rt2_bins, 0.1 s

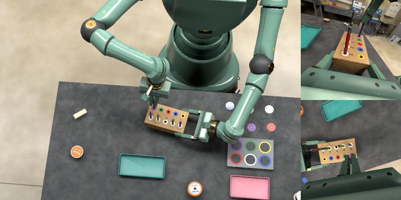R 541 -190 117, 30 -5 -95, -14 -99 0, 7. L 589 -78 33, -20 -92 -34, -98 21 0, 90. Camera 1167 -105 1945, -33 -5 -94, -8 100 -3

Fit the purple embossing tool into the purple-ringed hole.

0 128 128 123 128 128 128 255 128 128 128 128 128 128 93
